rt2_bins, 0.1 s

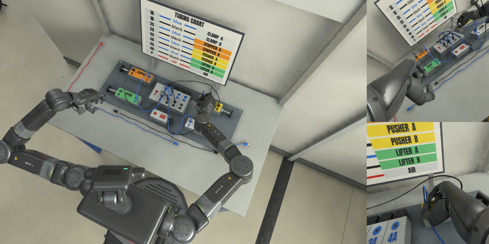R 681 -42 875, 46 56 -69, 85 -50 16, 0, tips 23 36 106, 19 57 107, 6 46 63, -10 43 56, -22 42 50. L 357 361 1025, -3 -18 -98, -99 17 0, 13, tips 18 -27 107, 18 -66 108, 7 -43 74, -10 -40 66, -22 -40 59. Base. Camera 79 -202 2094, 33 15 -93, 42 -91 0

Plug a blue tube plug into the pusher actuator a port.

0 128 128 127 127 127 128 255 128 128 128 128 128 128 128 128 128 128 128 128 128 128 128 128 128 128 128 128 128 222 128 128 128 128 128 128 128 128 128 128 128 128 128 128 128 128 128 128
